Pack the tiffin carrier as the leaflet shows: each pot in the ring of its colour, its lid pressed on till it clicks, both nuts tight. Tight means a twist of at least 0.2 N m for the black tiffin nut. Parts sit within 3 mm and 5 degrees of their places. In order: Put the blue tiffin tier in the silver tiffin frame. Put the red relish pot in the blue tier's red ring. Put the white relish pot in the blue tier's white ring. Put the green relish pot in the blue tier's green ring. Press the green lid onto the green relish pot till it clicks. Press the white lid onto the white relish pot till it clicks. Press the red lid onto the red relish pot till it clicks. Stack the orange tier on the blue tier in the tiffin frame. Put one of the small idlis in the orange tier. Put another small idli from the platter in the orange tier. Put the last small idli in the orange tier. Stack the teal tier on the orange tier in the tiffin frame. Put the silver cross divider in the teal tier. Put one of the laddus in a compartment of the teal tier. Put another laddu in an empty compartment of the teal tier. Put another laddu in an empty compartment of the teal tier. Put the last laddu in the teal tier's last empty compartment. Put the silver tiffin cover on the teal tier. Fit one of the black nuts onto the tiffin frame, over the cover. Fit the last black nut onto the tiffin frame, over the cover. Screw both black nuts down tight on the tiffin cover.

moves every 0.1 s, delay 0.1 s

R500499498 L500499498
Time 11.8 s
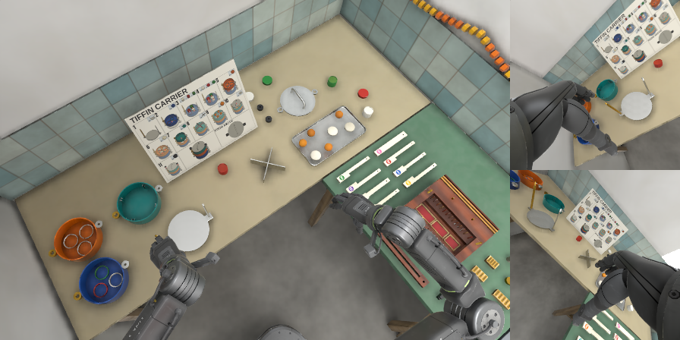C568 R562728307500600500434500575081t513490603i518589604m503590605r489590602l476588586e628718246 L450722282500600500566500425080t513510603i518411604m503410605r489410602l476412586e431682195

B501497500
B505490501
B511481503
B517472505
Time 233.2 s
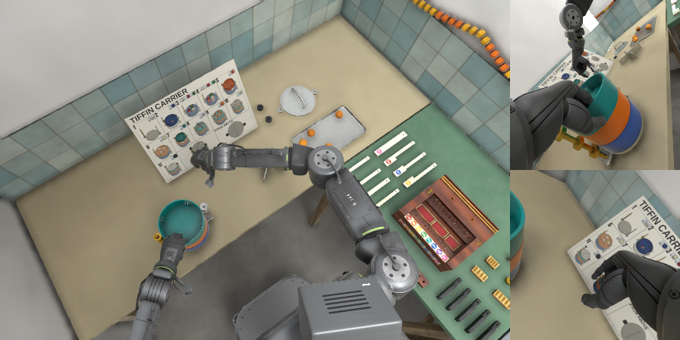C568 R455774361500600500414500551017t513518604i513559606m505537562r492534555l483533550e548713337 L443776297502594533482533407007t514472604i517451606m504453604r490446603l477449591e424734188

Rt500501500m500500501 Lt499507500r500495499l500492501
Rm500500501 Li500496500m500493501r500499500
Lr500501500
hold
R503499500 L501498500l500499500
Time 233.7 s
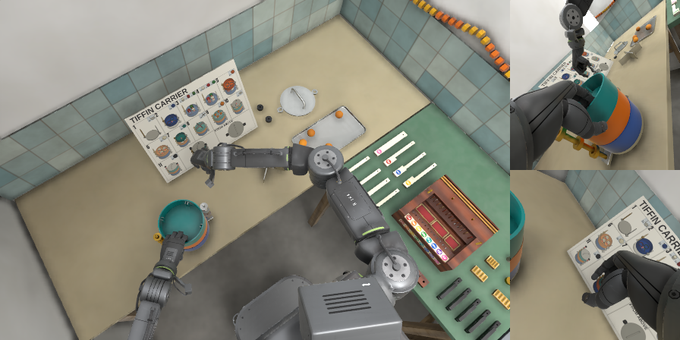C568 R455774361500600500414500551016t513519605i513560606m505536563r492534555l483533550e548713337 L443776297502594533482533407024t513479604i517442605m504443605r490442602l477441592e424734188

R511500502500502500500 L501494500
R521502505500505500500 L502487500
R538504510500509500500 L502474500
R553507513500513500500 L504463499
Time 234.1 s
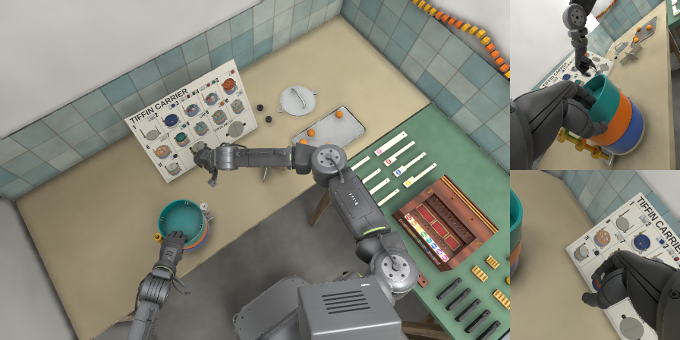C568 R460775363500600500416500555016t513519604i513560606m505536563r492534555l483533550e553713339 L443772297502594533482533407024t513479604i517443605m504443605r490442602l477440592e424733188

R564508517500515500500 L512460499498500500500
R569509518500517500500e556501508 L524467498495500500500
R571509519500517500500e556499505 L539485497491501501500
R572510519500518500500 L552503496488501501500
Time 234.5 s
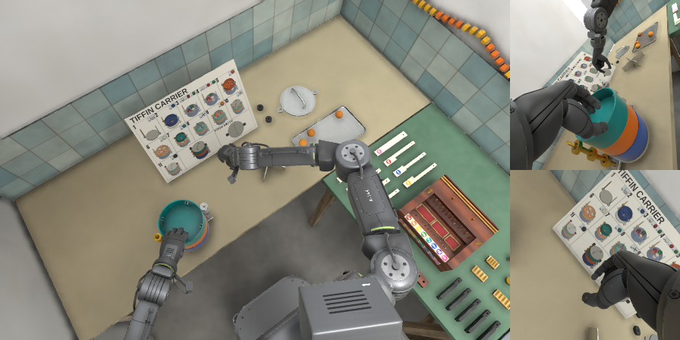C568 R481778369499600500428499569016t513519604i513560606m505536563r492534555l483533550e571714342 L449762296502596529482529406024t513479604i517443605m504442605r490442602l477440592e422731190

R572510519500518499500 L561516496486501501500
R570511518500517499500 L565521496485500501500
R562515516500515499500 L566523496485500502500
R552521513500513499500 L564522496485500502500e522531548
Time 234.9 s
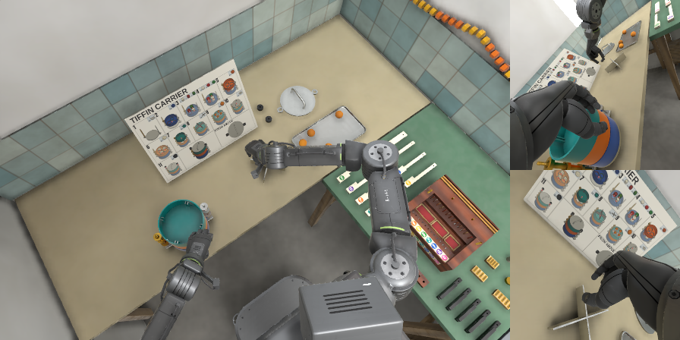C568 R504781375500600501442499581016t513519604i513560606m505536563r492534555l483533550e589715341 L469768295501599513482513403024t513479604i517443605m504442605r490442602l477440592e428743202

R535526508 L553518496488500501500e515518543
R519526504500505500500 L540513497491500501500e507506535
R507519501500502500500 L523508497
L511504498497501500500
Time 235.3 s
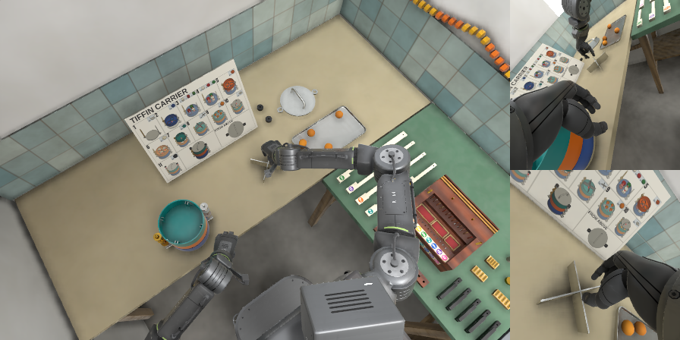C568 R513790377500600500448500586016t513519604i513560606m505536563r492534555l483533550e593717339 L484774294499600501482501402024t513479604i517443605m504442605r490442602l477440592e432748214

hold
L501500498
hold
hold
hold
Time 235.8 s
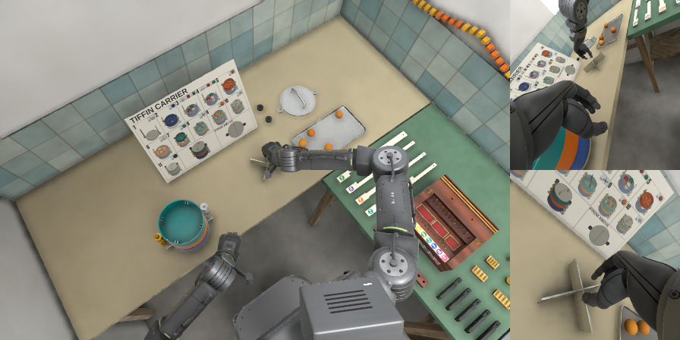C568 R513791377500600500449500586016t513519604i513560606m505536563r492534555l483533550e593718339 L485774293500600500481500402024t513479604i517443605m504442605r490442602l477440592e432747215

hold
R499499499 L499500498
hold
L499500498
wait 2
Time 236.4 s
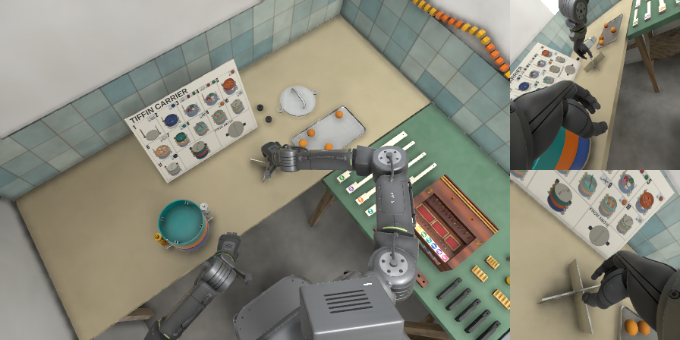C568 R512790377500600500449500586016t513519604i513560606m505536563r492534555l483533550e593718339 L484774293500600500481500402024t513479604i517443605m504442605r490442602l477440592e431747215

hold
R500504499
R500509499
R500515499
R500518498
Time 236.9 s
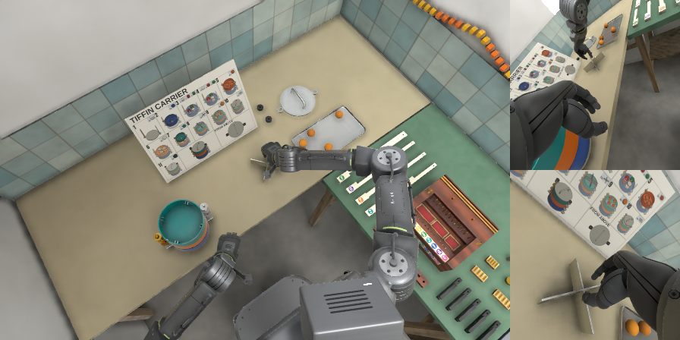C568 R512792377500600500449500586016t513519604i513560606m505536563r492534555l483533550e592719339 L484774293500600500481500402024t513479604i517443605m504442605r490442602l477440592e431747215

R500517499
R500514499e494504500
R501509499
hold
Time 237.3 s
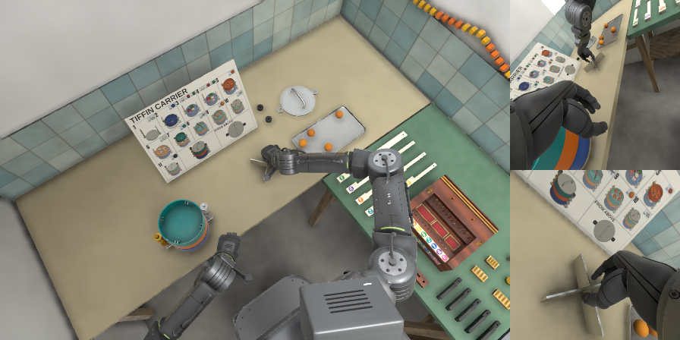C568 R512798377500600500448500586016t513519604i513560606m505536563r492534555l483533550e590721339 L484774293500600500481500402024t513479604i517443605m504442605r490442602l477440592e431747215

hold
hold
Rt500503500i500496500
Rt500505500i500493500
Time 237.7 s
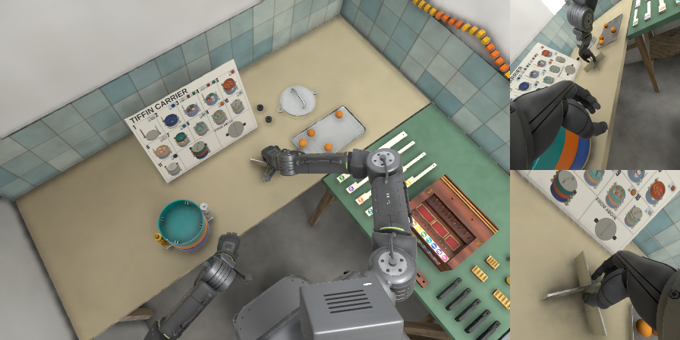C568 R512799377500600500449500586015t513520604i513559606m505536563r492534555l483533550e590721339 L484774293500600500481500402024t513479604i517443605m504442605r490442602l477440592e431747215

Rt500505500
Rt500504500i500493499
Rt499504500i500493500
Rt499504500i500494500
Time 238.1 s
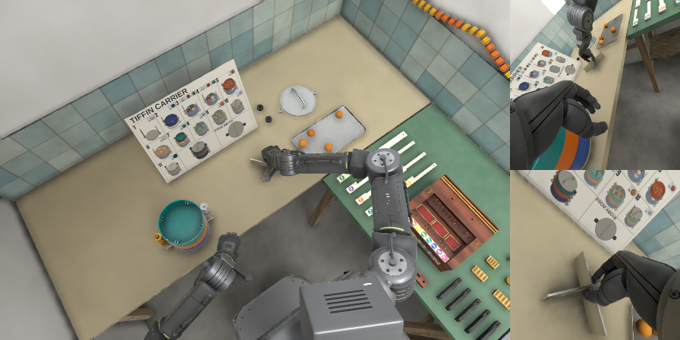C568 R512799377500600500449500586005t513525605i513550606m505536563r492534555l483533550e590721339 L484774293500600500481500402024t513479604i517443605m504442605r490442602l477440592e431747215

Rt500505500i501494500
Rt500505500i501494499
Rt500504499i501494498m500500499
Rt500506498i501492497m500500497r500500498l500500498
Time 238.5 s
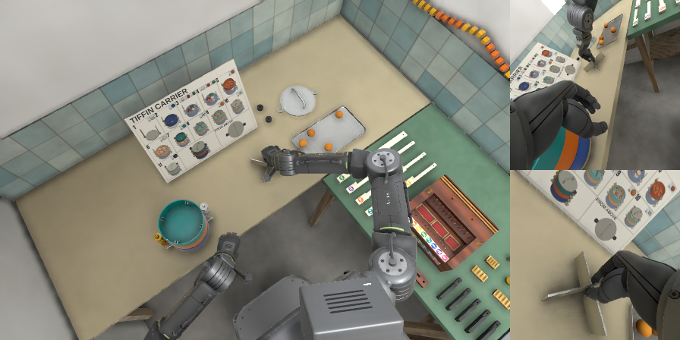C568 R512799377500600500449500586001t513528605i514546606m505536562r492534555l483533550e590721339 L484774293500600500481500402024t513479604i517443605m504442605r490442602l477440592e431747215

hold
Rt501509497i502491497m500500497r500500498l500500498
Rm500500497r500500498l500500498
Rr500500498
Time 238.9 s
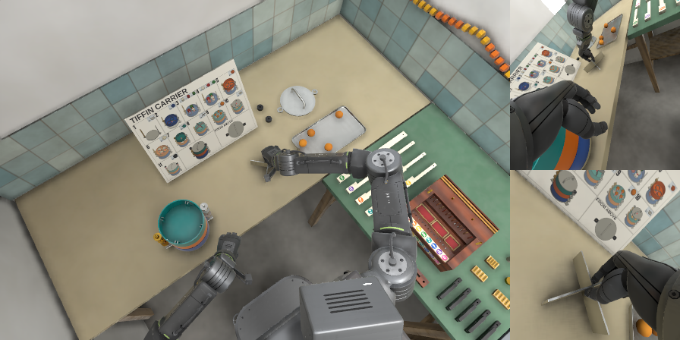C568 R512799377500600500449500586000t513528604i514545606m505537558r492534552l482533547e590721339 L484774293500600500481500402024t513479604i517443605m504442605r490442602l477440592e431747215

Rm500500497r500500498l500500498
hold
Rr499501498l500501498
Rl501499500
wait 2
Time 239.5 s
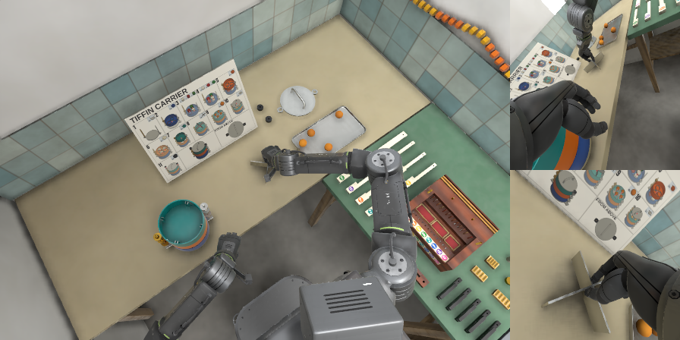C568 R512799377500600500449500586000t513528604i515545606m505537556r491535550l483531546e590721339 L484774293500600500481500402024t513479604i517443605m504442605r490442602l477440592e431747215

Rl501499501
hold
Rl501499501
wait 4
R500493499
R500486499
R500472499
R500458499
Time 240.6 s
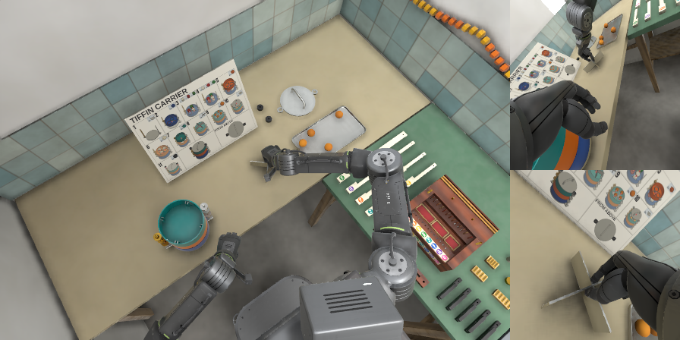C568 R512796377500600500448500586000t512529604i515545606m505537556r491535550l483531546e591720339 L484774293500600500481500402024t513479604i517443605m504442605r490442602l477440592e431747215

R500444498
R499435497500499500500
R496430495499497500500e510468504
R492428492499494500500
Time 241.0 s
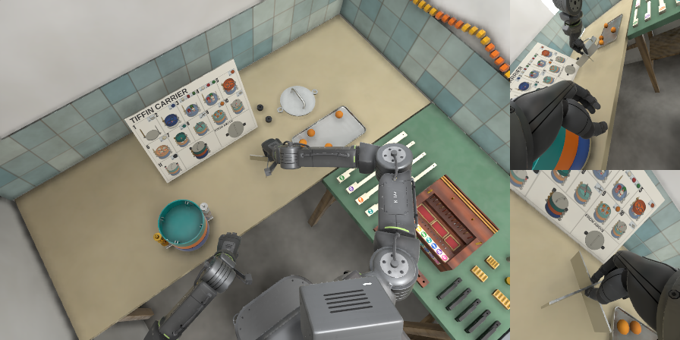C568 R512779377500600501448499586000t512529604i515545606m505537556r491535550l483531546e596712340 L484774293500600500481500402024t513479604i517443605m504442605r490442602l477440592e431747215

R484431485499490500500
R477436478500485499500
R469449471500481500500
R464462466500477500500
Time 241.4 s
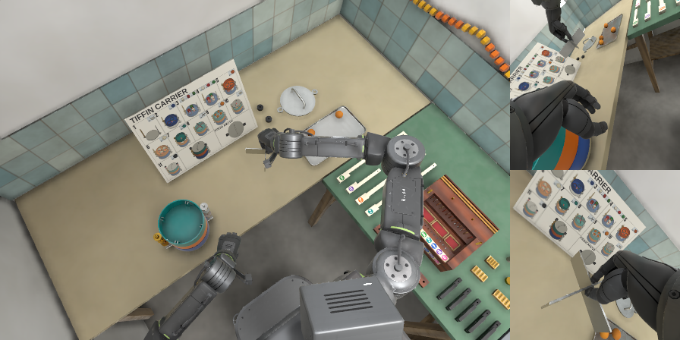C568 R507757372500600500439500579000t512529604i515545606m505537556r491535550l483531546e595703341 L484774293500600500481500402024t513479604i517443605m504442605r490442602l477440592e431747215

R461477464499476500500e476491506
R459488463499475500500e472493506
R459495463500475500500
R459498463500475500500 L500500499
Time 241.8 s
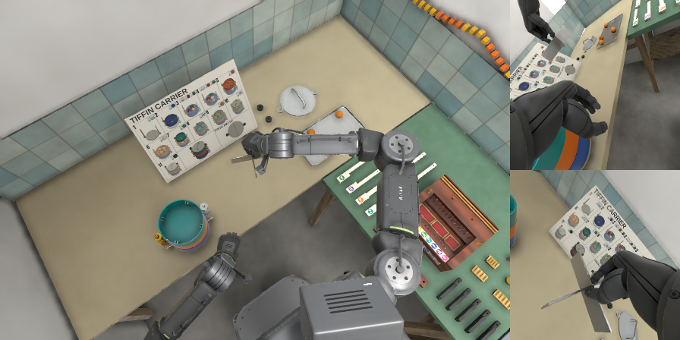C568 R494750361500600500420500560000t512529604i515545606m505537556r491535550l483531546e587701343 L484774293500600500481500402024t513479604i517443605m504442605r490442602l477440592e431747215

R460500463500475500500
R460500463499475500500
R460501463499475501500
R460500463500475501500
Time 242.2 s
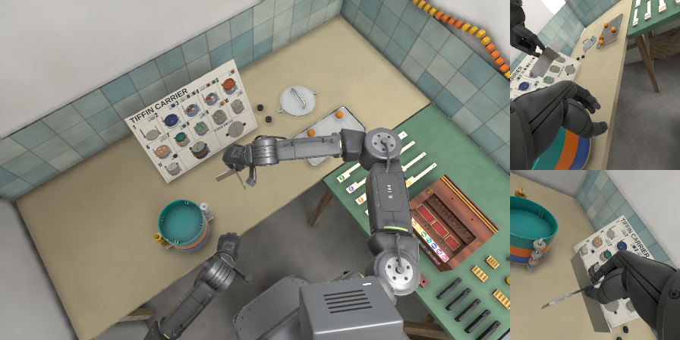C568 R481750349501600500406501535000t512529604i515545606m505537556r491535550l483531546e576702344 L484774293500600500481500402024t513479604i517443605m504442605r490442602l477440592e431747215

R460501463500475501500e462501498
R460501463500475501500
R460501463500475500500
R460500463500475500500
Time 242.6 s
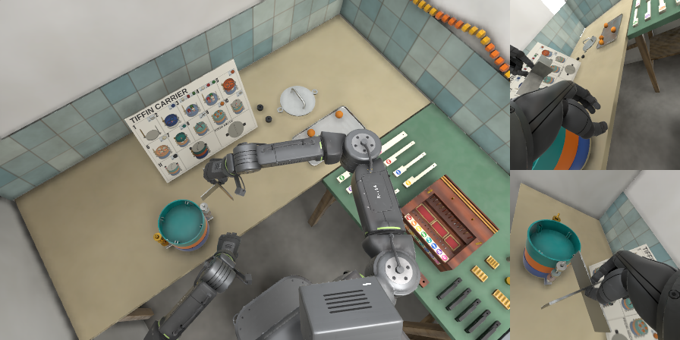C568 R467751338501600500400501507000t512529604i515545606m505537556r491535550l483531546e563702343 L484774293500600500481500402024t513479604i517443605m504442605r490442602l477440592e431748215

R461500463500475500500
R461500463500475501500
R461501463499475501500
R461502464499475501500
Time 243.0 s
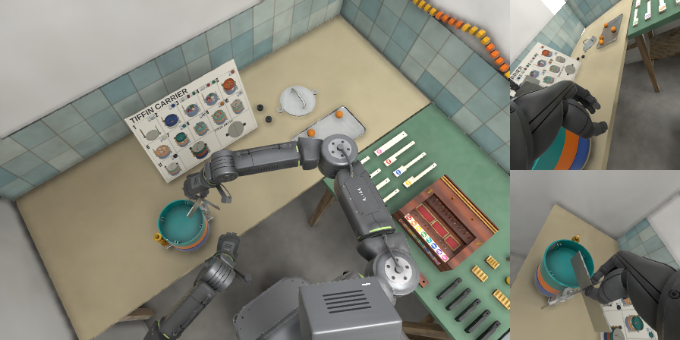C568 R454751326501600500402501478000t512529604i515545606m505537556r491535550l483531546e548705339 L484774293500600500481500402024t513479604i517443605m504442605r490442602l477440592e431748215

R465507467500478501500
R470514472500481501500e461511477
R481521481500487501500
R490523489
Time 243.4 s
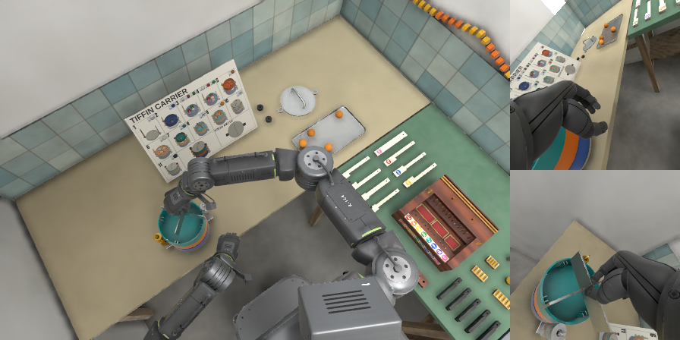C568 R442754316501600499411501455000t512529604i515545606m505537556r491535550l483531546e535709331 L484774293500600500481500402024t513479604i517443605m504442605r490442602l477440592e431747215

R497518496
hold
hold
R502500499
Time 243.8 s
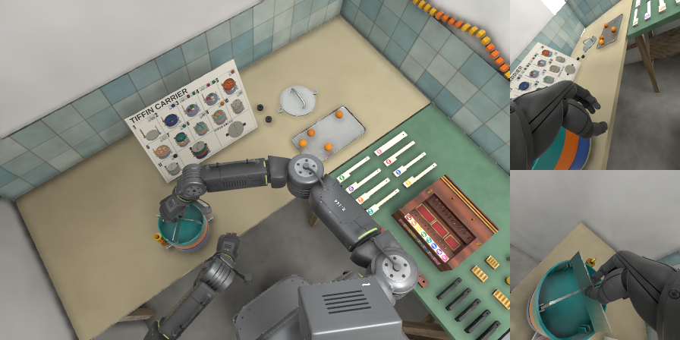C568 R440760314501600499413500451000t512529604i515545606m505537556r491535550l483531546e533711330 L484774293500600500481500402024t513479604i517443605m504442605r490442602l477440592e431747215

hold
hold
R502500500500501501500
R501501500
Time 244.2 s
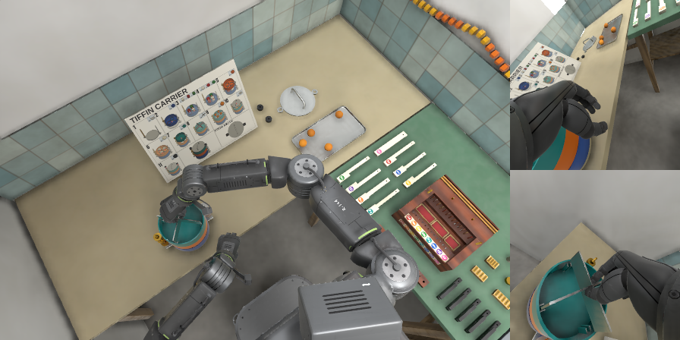C568 R441760314501600499413500451000t512529604i515545606m505537556r491535550l483531546e534712330 L484774293500600500481500402024t513479604i517443605m504442605r490442602l477440592e431747215

R501502500500502502500
R501503500500502503500
R502504500
R502504501500501503500
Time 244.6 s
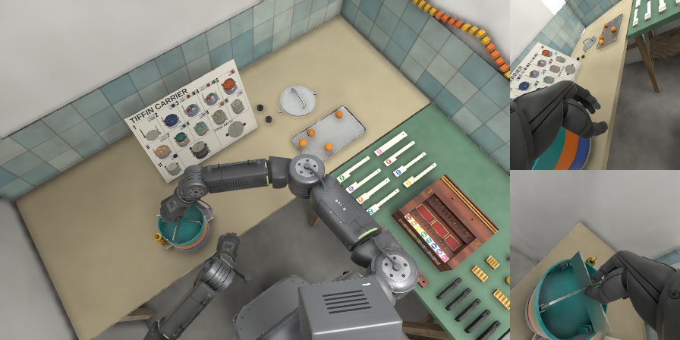C568 R440761314498600499412498453000t512529604i515545606m505537556r491535550l483531546e535713331 L484774293500600500481500402024t513479604i517443605m504442605r490442602l477440592e431747215

R502505500
R502507500
R501508499
R501508500
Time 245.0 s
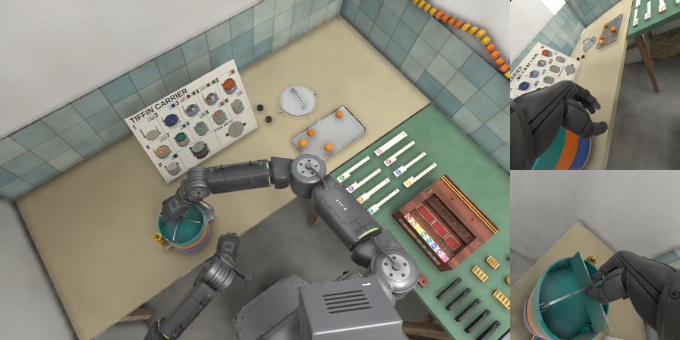C568 R441763314496600499411496454000t512529604i515545606m505537556r491535550l483531546e536714331 L484774293500600500481500402024t513479604i517443605m504442605r490442602l477440592e431747215

R501505499
hold
hold
hold
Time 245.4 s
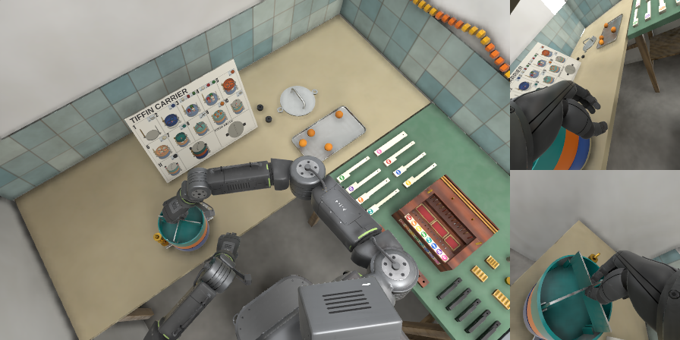C568 R440765314496600499411496454000t512529604i515545606m505537556r491535550l483531546e536715330 L484774293500600500481500402024t513479604i517443605m504442605r490442602l477440592e431747215

hold
hold
R502499500
R503499500
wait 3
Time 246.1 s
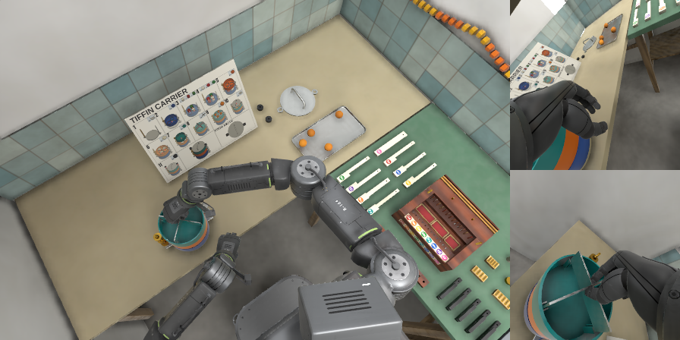C568 R441765315496600499411496454000t512529604i515546606m505537556r491535550l483531546e536715331 L484774293500600500481500402024t513479604i517443605m504442605r490442602l477440592e431747215

R501505499
R501511499
R502516499
R502517500
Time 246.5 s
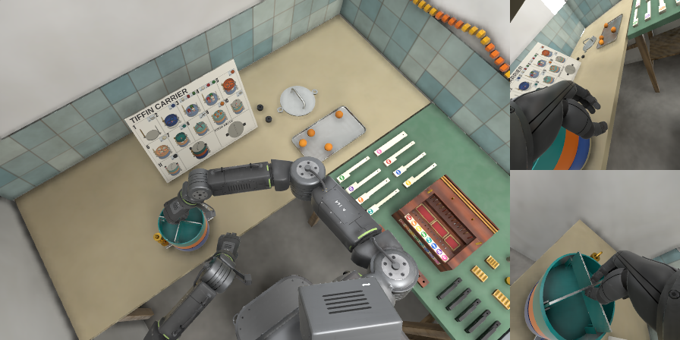C568 R441768314496600499411496454000t512529604i515546606m505537556r491535550l483531546e536717330 L484774293500600500481500402024t513479604i517443605m504442605r490442602l477440592e431747215

R501514500
R501511499
R501506499
hold
